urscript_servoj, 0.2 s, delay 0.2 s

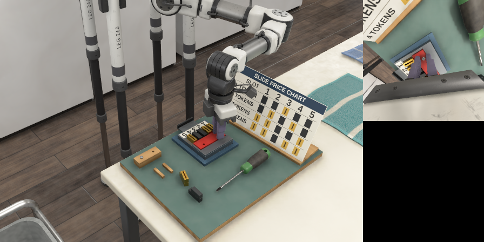R joints -42 83 85 113 -85 -98 -149, 685 -105 62, 0 1 -100, 98 -18 -1, 16. Torso joints 663. Camera 1483 -721 915, -66 41 -63, 52 85 0
servoj([-0.7401, 1.4402, 1.4789, 1.9650, -1.4852, -1.7155, -2.5990])
rq_move(219)
set_torso([0.663])

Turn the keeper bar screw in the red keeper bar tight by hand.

servoj([-0.7409, 1.4362, 1.4765, 1.9647, -1.4845, -1.7172, -2.6406])
rq_move(255)
